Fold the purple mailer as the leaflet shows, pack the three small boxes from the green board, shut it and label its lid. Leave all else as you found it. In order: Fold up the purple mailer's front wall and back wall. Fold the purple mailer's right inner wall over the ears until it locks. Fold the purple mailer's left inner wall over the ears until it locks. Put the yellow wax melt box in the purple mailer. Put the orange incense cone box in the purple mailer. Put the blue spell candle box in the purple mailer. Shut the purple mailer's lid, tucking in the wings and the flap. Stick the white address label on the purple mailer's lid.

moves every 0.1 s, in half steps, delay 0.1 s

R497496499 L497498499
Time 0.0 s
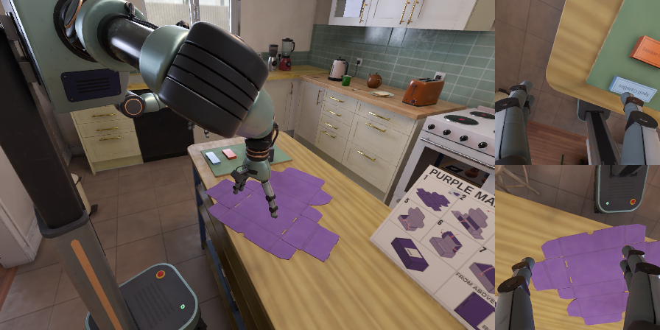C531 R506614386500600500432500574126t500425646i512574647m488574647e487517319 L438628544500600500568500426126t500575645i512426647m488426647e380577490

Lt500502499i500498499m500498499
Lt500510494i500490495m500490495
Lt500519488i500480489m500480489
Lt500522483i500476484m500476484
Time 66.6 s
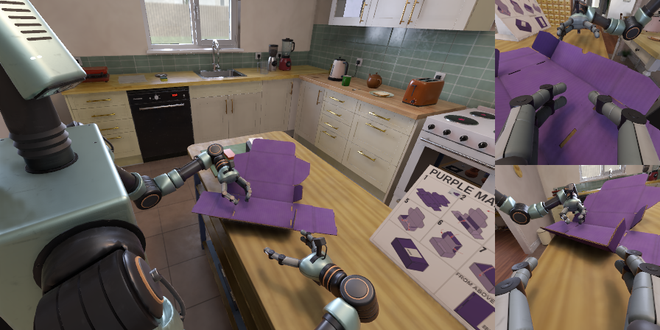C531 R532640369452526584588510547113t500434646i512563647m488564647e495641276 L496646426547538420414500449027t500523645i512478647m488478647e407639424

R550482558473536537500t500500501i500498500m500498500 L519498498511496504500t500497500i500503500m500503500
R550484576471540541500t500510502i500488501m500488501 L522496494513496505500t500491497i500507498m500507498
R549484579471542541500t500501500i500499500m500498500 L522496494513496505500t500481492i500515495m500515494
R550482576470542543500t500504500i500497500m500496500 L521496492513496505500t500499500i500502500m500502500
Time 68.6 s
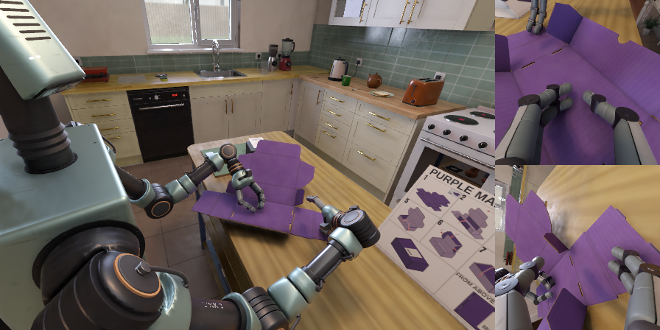C531 R561641400487556582549575456099t500441646i512558646m488556647e505632310 L510651420548561437417506444014t500517645i512484647m488486645e420640413

R474500437501490502500 L501506475
R472500436499490503500 L503506474m500495503
R469502435499490503500m500505499 L504506476m500495503
R467502436501490502500m500505499 L504506476m500494503
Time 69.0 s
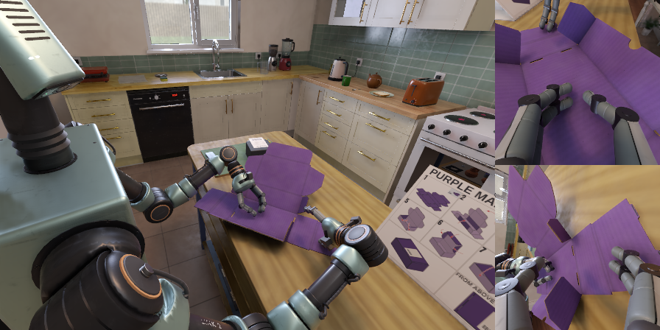C531 R556641387482556581551575459099t500441646i512558646m488556647e504636299 L511651415548561437418506444014t500517645i512484647m488486646e421641409

R465502435500490500500 L503506474
R462500438500490500500m500506499 L502508472
R460500439501490502500 L501508473m500495502
R462502443501490502500m500506499 L501508475m500495502
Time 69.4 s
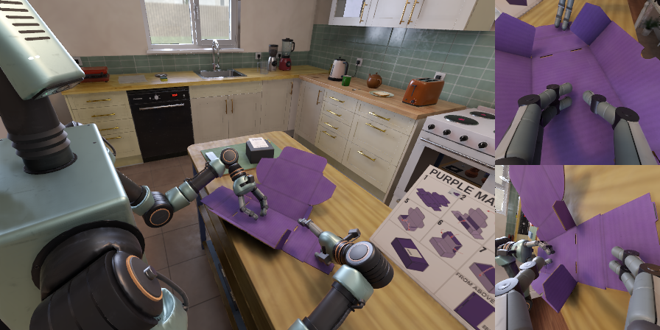C531 R549641373477556579554575462100t500441646i512558646m488557646e502638285 L512651410548561437418506444015t500517645i512484647m488484647e422642405

R462502447501490502500 L502508477
R464502453499490503500 L502508477
R464502457499492503500m500506499 L501508479
R469502462501494502500m500507500 L502508481
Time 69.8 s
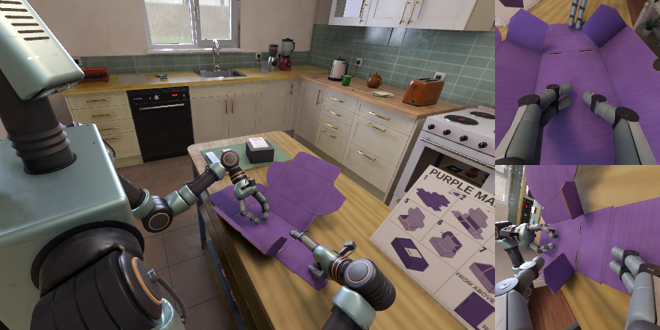C531 R541641362472556578556575466100t500441646i512558646m488557646e500638271 L513651405548561437418507444016t500517645i512484647m488483647e423643400

R472498469500494500500 L499508485499502503500
R482488482 L499508489m500497501
R495474494m500507499
R500458500 Lm500498501
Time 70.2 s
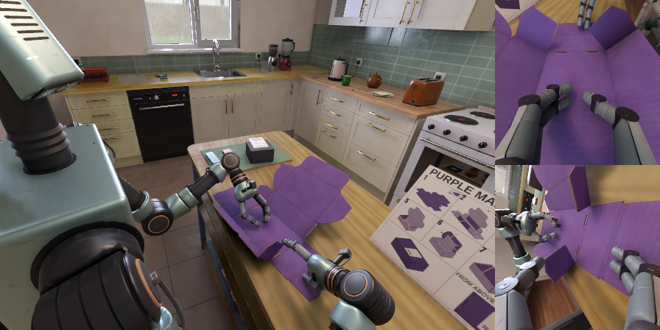C531 R535640356469557576558575468101t500441646i512558646m488560647e499636262 L513651402547561437417507445016t500517645i512484647m488482647e424643397

R498452501m500497500 Lm500498501
R498468501m500495500 Lm500498501
R498486501
Lm500499501
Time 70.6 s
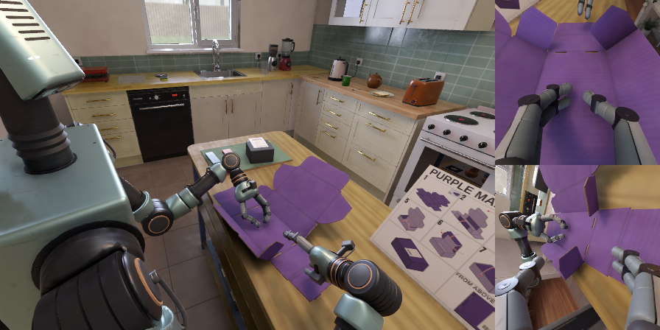C531 R535633356468557576558575468102t500441646i512558646m488561646e502633261 L513651402547561437417507445016t500517645i512484647m488483647e424643397

hold
R504500505503498501500t500495500i500505500m500504500 L498506501501502502500
R529500528508494503500t500487500i500513500m500512500 L499502503506510493500
R557502555515490504500t500480497i500519498m500518498 L500500504512518483500m500500501
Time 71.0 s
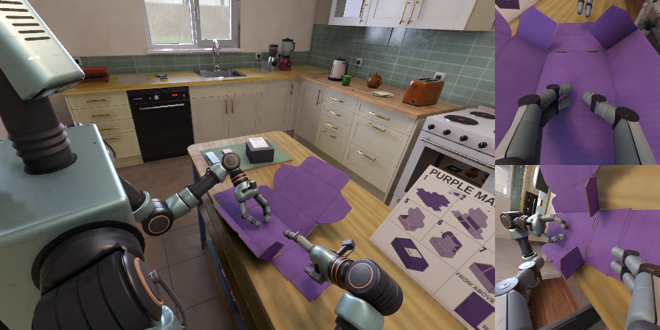C531 R536633356468556576557576469103t500440646i512559646m488560646e502633262 L513651402547561437417507445016t500517645i512484647m488483647e425643397

R568504569518488505500t500479493i500524491m500524491 L501496506515522480500
R564504569520488504500t500477487i500526486m500526486 L501492506515520480500
R555504569520488506500t500476482i500524484m500525484 L499494503510514484500m500501500
R543506566520490506500i500516489m500517489 L497502499505508491500m500501499
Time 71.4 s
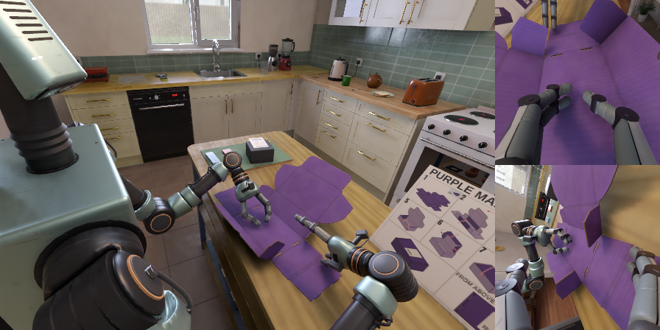C531 R549633369459545580556581484126t500414639i512586639m488586639e509634283 L514650403546562436412523458016t500517645i512484647m488483648e425642398

R530508563520492506500t500492492 L497510499
R517510558517494507500 L498516501
R498514556512496507500m500506495 L499520503
R481514553511498508500m500507494 L499526503
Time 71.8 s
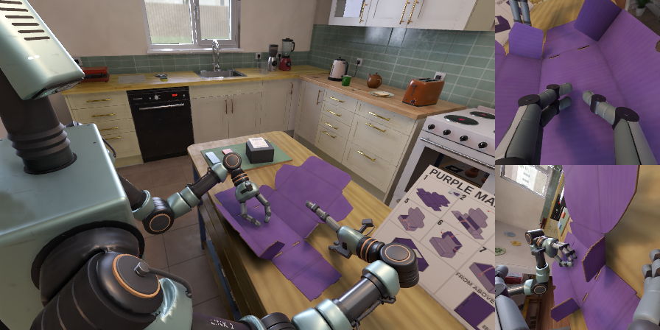C531 R556633382452531582554584499126t500399626i512601630m488597632e514627298 L514651403546561436412527462014t500516645i512484647m488484647e425642399

R468510549510498506500t500499500m500508493 L499530503t500503501
R460508541509496505500m500508493 L499532503t500505502m500502500
R459504522518488500500m500508494 L499534503
R463500496527480496500 Lt500507503
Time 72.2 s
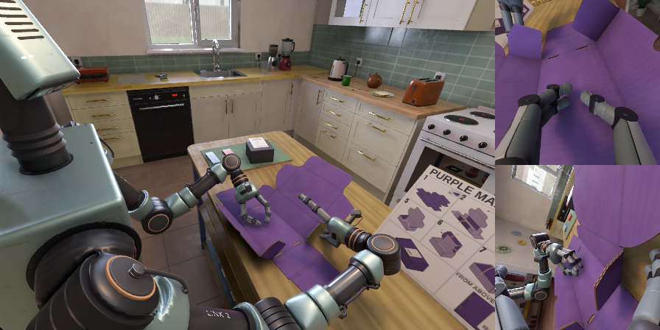C531 R550632391450526583553584506126t500398626i512601629m488600630e511628305 L514652403548560435412529462013t500513644i512484647m488482646e424642399

R466498474533474491500m500505496 Lt500508503m500504500
R468496464535472485500m500501499 Lt500509503
R472496465533474482500m500497503 L497534504t500510504m500505500
R469502468530476479500i500501499m500495504 Lt500511504m500505500
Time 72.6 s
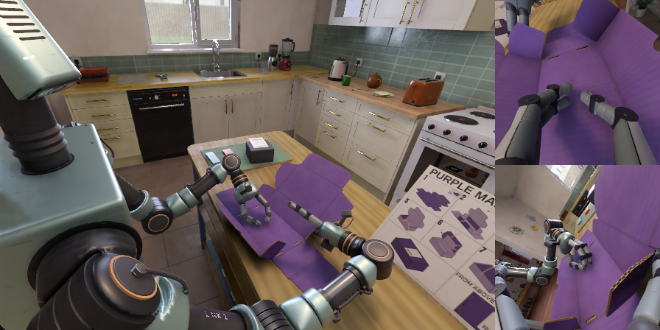C531 R542631387438513577557575533126t500398626i512602629m488608624e510630304 L514652403548559435412529462013t500513644i512484647m488482646e424642399

R468506471527480478500 L497536504m500505500
R470510474525484477500i500501499m500498501 Lt500512505m500505500
R474514477524482475500m500497501 Lt500512505m500505500
R476518478523480474500i500501499m500497501 L496536502t500513505m500505500
